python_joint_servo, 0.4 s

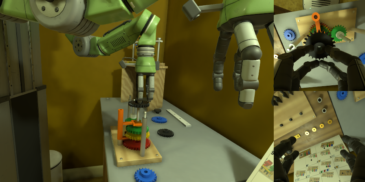R joints 15 -19 87 53 67 -155 -27, 486 -305 298, 9 -2 -100, 21 98 0, 100, tips 18 -58 146, 18 58 146, -18 58 146, -18 -58 146. L joints -35 -41 81 69 51 -138 1, 357 11 197, 3 0 -100, -7 100 0, 21, tips 18 18 146, 18 -19 146, -18 -6 142, -18 6 142. Torso joints 827. Base. Camera 320 -546 335, 2 98 -20, 100 0 5
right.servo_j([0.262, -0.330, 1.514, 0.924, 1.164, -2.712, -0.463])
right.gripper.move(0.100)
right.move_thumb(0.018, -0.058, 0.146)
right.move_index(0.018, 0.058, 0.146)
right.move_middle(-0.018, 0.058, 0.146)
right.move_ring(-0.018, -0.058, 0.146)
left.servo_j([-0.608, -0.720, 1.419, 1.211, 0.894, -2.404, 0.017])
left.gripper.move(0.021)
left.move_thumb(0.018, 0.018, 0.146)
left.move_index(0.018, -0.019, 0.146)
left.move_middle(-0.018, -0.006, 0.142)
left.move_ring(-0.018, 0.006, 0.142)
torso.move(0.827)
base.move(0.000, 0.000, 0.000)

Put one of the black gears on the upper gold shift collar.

right.move_index(0.018, 0.058, 0.147)
right.move_middle(-0.018, 0.058, 0.147)
right.move_ring(-0.018, -0.057, 0.147)
left.servo_j([-0.608, -0.710, 1.384, 1.218, 0.869, -2.370, -0.008])
left.gripper.move(0.007)
left.move_thumb(0.018, 0.006, 0.142)
left.move_index(0.018, -0.001, 0.139)
left.move_middle(-0.018, -0.001, 0.140)
left.move_ring(-0.018, 0.000, 0.140)
